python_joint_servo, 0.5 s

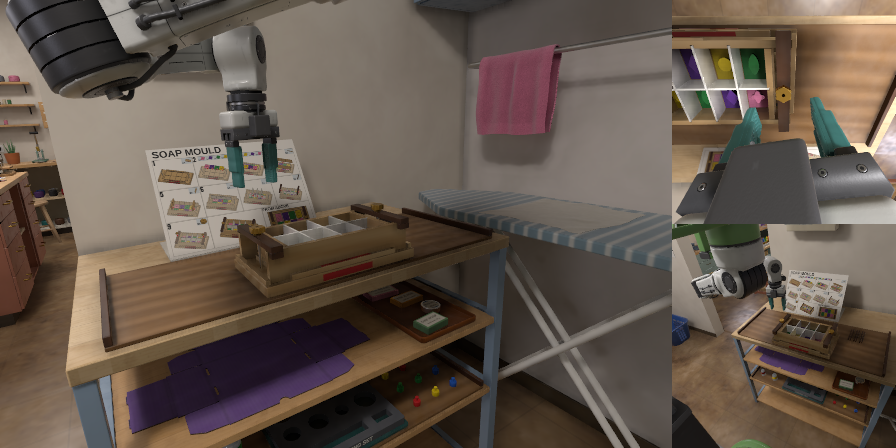R joints -80 71 92 122 -73 -98 128, 656 102 1059, 0 0 -100, -18 98 0, 60. Torso joints 568. Base. Camera -55 347 1162, 83 -49 -26, -52 -86 -5
arm.servo_j([-1.396, 1.245, 1.610, 2.128, -1.273, -1.710, 2.239])
arm.gripper.move(0.060)
torso.move(0.568)
base.move(0.000, 0.000, 0.000)

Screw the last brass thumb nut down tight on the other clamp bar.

arm.servo_j([-1.395, 1.251, 1.609, 2.126, -1.281, -1.708, 2.238])
